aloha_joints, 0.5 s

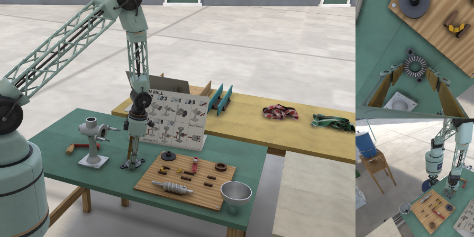R joints 32 50 125 17 12 12, 528 -282 15, -7 12 -99, -87 -50 0, 83. Torso joints 219. Base. Camera -891 -976 1010, 86 28 -43, 33 -94 5
[0.552, 0.880, 2.179, 0.298, 0.213, 0.204, 0.47, 0.219, 0.000, 0.000, 0.000]

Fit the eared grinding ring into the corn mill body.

[0.553, 0.830, 2.183, 0.247, 0.257, 0.255, 0.42, 0.219, 0.000, 0.000, 0.000]
